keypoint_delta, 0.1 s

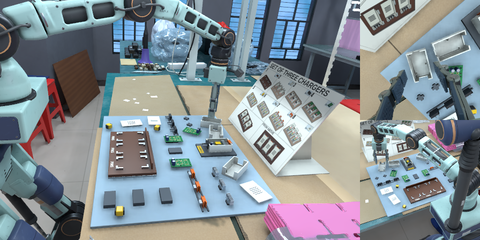R 163 409 1021, 0 100 0, -23 0 -97, 64. Base. Camera 489, 3 41 91, 100 -8 0

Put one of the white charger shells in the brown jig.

R500504500500499500500499500 B500500500
